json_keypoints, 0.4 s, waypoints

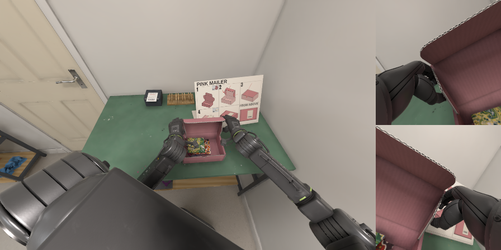R 559 76 159, 35 46 -81, 78 33 53, 29, tips 12 20 104, 17 62 105, 3 62 106, -11 62 102, -23 64 92. L 450 246 157, 57 12 -81, -64 -56 -53, 29, tips 12 -20 104, 18 -61 105, 3 -62 105, -10 -62 102, -23 -64 92. Base. Head 28 50. Camera 120 37 647, 56 30 -77, 47 -88 0
{"right": {"points": [516.2, 20.0, 256.8, 539.4, 67.4, 146.2, 577.9, 83.8, 172.4], "thumb": [12.4, 19.8, 104.1], "index": [17.3, 62.0, 105.0], "middle": [3.2, 61.6, 105.8], "ring": [-10.7, 61.7, 102.3], "little": [-23.1, 63.6, 92.0]}, "left": {"points": [382.0, 231.2, 255.0, 434.5, 232.0, 144.4, 465.9, 259.7, 170.4], "thumb": [11.7, -19.6, 104.1], "index": [17.5, -61.4, 105.2], "middle": [3.4, -61.5, 105.3], "ring": [-10.5, -61.9, 102.2], "little": [-22.9, -63.9, 91.9]}, "base": [0.0, 0.0, 0.000], "head": [0.491, 0.878]}

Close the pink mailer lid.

{"right": {"points": [501.0, 11.5, 238.5, 512.0, 50.8, 122.5, 554.9, 72.5, 146.3], "thumb": [15.5, 15.9, 105.1], "index": [17.0, 62.1, 105.3], "middle": [3.2, 61.5, 105.8], "ring": [-10.7, 61.9, 102.3], "little": [-23.2, 63.8, 92.0]}, "left": {"points": [368.1, 220.4, 236.5, 408.3, 214.2, 120.6, 445.8, 243.1, 144.1], "thumb": [15.7, -15.8, 105.0], "index": [17.6, -61.9, 105.6], "middle": [3.4, -61.7, 105.4], "ring": [-10.5, -61.8, 102.2], "little": [-22.9, -64.1, 91.9]}, "base": [0.0, -0.1, 0.000]}
